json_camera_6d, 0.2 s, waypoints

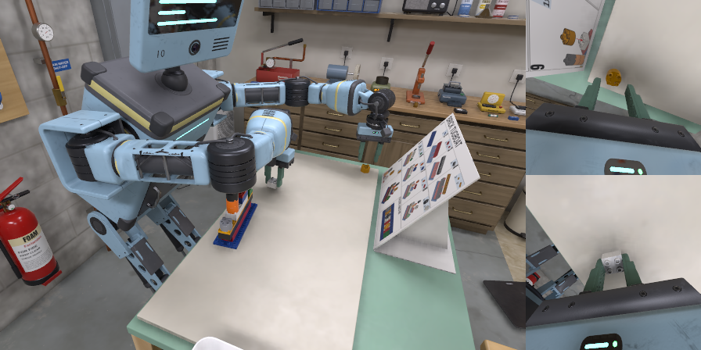R 36 20 985, -3 86 51, 88 27 -40, 31. L 380 -64 1092, -3 85 52, -98 -12 14, 44. Base. Camera 571, 3 -85 -52
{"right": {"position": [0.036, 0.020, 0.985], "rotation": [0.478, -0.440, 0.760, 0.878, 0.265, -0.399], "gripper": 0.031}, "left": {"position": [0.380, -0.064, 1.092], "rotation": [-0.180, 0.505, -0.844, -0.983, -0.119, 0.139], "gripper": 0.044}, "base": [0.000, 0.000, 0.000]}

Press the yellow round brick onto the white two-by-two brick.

{"right": {"position": [0.023, 0.003, 0.950], "rotation": [0.447, -0.450, 0.773, 0.894, 0.249, -0.372], "gripper": 0.001}, "left": {"position": [0.380, -0.064, 1.092], "rotation": [-0.180, 0.505, -0.844, -0.983, -0.119, 0.139], "gripper": 0.044}, "base": [0.000, 0.000, 0.000]}
